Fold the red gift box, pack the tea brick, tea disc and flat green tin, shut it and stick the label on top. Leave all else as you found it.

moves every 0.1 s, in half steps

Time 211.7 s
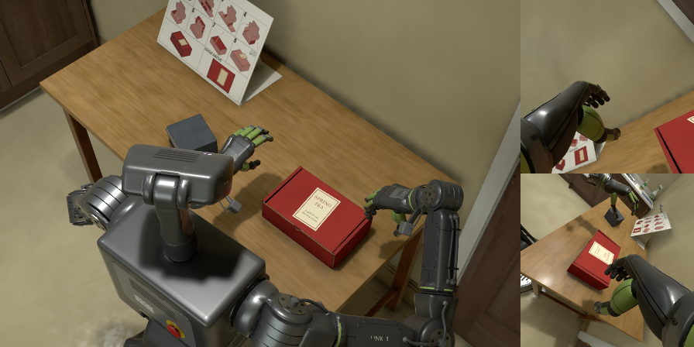C553 R568828455500600500427500568060t515509625i521584626m504584625r487585622l473587609e575810375 L494825511556558560461582458060t515491624i521416625m504415625r487415622l472413609e383838476

hold
hold
hold
hold
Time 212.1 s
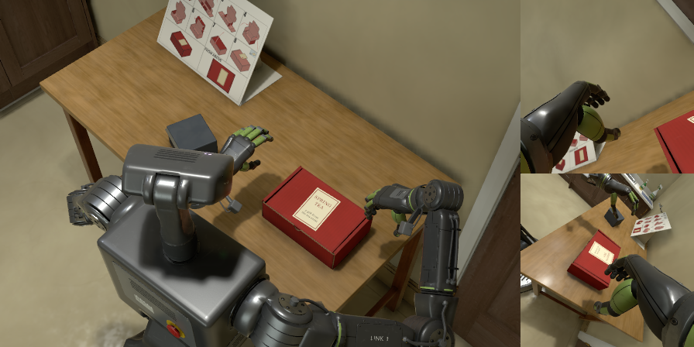C553 R568828455500600500427500568060t515509625i521584626m504584625r487585622l473587609e575810375 L494825511556558560461582458060t515491624i521416625m504415625r487415622l472413609e383838476

done
